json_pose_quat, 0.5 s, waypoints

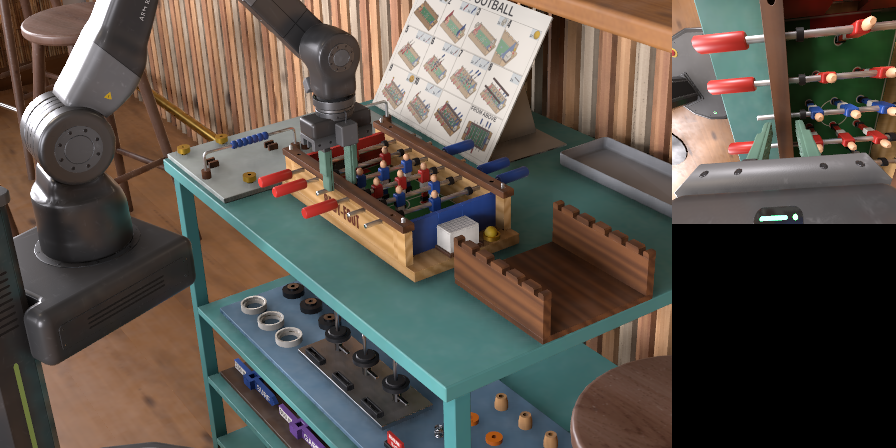R 428 -216 96, 0 0 -100, 94 -33 0, 33. Base. Camera -849 -1341 897, 66 59 -46, 64 -77 -7
{"arm": {"position": [0.428, -0.216, 0.096], "rotation": [0.001, -0.815, -0.579, 0.002], "gripper": 0.033}, "base": [0.000, 0.000, 0.000]}

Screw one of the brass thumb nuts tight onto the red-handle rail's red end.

{"arm": {"position": [0.430, -0.202, 0.123], "rotation": [0.001, -0.792, -0.611, 0.002], "gripper": 0.036}}
